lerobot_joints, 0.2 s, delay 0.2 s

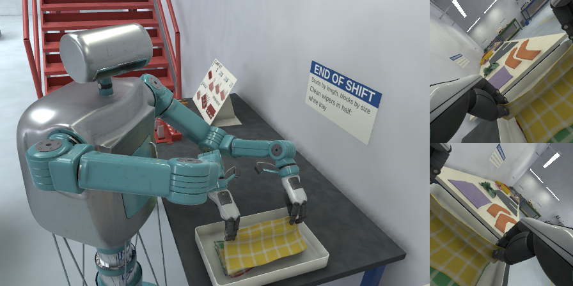R joints 95 -4 -114 95 68 -109 156, 430 -41 115, 10 -14 -98, 56 -81 17, 0, tips 16 39 125, 22 50 126, 3 47 125. L joints 51 14 -29 74 55 -67 -32, 604 80 115, 10 -14 -98, -56 81 -17, 0, tips 14 -41 124, 23 -48 125, 4 -47 126. Torso joints 338. Base. Camera 561 -760 834, -22 84 -49, 97 26 2
{"right_j1.pos": 95.5, "right_j2.pos": -4.1, "right_j3.pos": -114.0, "right_j4.pos": 95.4, "right_j5.pos": 68.2, "right_j6.pos": -109.5, "right_j7.pos": 156.1, "right_grip.pos": 0, "right_thumb_x.pos": 15.8, "right_thumb_y.pos": 39.2, "right_thumb_z.pos": 124.7, "right_index_x.pos": 21.5, "right_index_y.pos": 50.2, "right_index_z.pos": 125.6, "right_middle_x.pos": 3.3, "right_middle_y.pos": 46.9, "right_middle_z.pos": 124.9, "left_j1.pos": 50.7, "left_j2.pos": 13.8, "left_j3.pos": -29.5, "left_j4.pos": 73.6, "left_j5.pos": 55.2, "left_j6.pos": -67.5, "left_j7.pos": -31.8, "left_grip.pos": 0, "left_thumb_x.pos": 13.5, "left_thumb_y.pos": -40.6, "left_thumb_z.pos": 124.4, "left_index_x.pos": 23.2, "left_index_y.pos": -47.8, "left_index_z.pos": 124.9, "left_middle_x.pos": 4.2, "left_middle_y.pos": -47.5, "left_middle_z.pos": 125.6, "t1.pos": 337.5, "forward.pos": 0.0, "left.pos": 0.0, "turn_left.pos": 0.0}

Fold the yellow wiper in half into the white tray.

{"right_j1.pos": 86.6, "right_j2.pos": -6.3, "right_j3.pos": -111.6, "right_j4.pos": 90.8, "right_j5.pos": 60.0, "right_j6.pos": -114.4, "right_j7.pos": 154.9, "right_grip.pos": 0, "right_thumb_x.pos": 17.0, "right_thumb_y.pos": 57.6, "right_thumb_z.pos": 117.7, "right_index_x.pos": 19.7, "right_index_y.pos": 37.1, "right_index_z.pos": 120.6, "right_middle_x.pos": 4.2, "right_middle_y.pos": 42.5, "right_middle_z.pos": 122.5, "left_j1.pos": 46.1, "left_j2.pos": 15.7, "left_j3.pos": -28.1, "left_j4.pos": 74.3, "left_j5.pos": 57.3, "left_j6.pos": -64.0, "left_j7.pos": -35.9, "left_grip.pos": 0, "left_thumb_x.pos": 16.5, "left_thumb_y.pos": -57.8, "left_thumb_z.pos": 117.4, "left_index_x.pos": 20.0, "left_index_y.pos": -36.5, "left_index_z.pos": 119.7, "left_middle_x.pos": 5.0, "left_middle_y.pos": -40.7, "left_middle_z.pos": 121.9, "t1.pos": 337.4, "forward.pos": -0.1, "left.pos": 0.1, "turn_left.pos": 0.0}
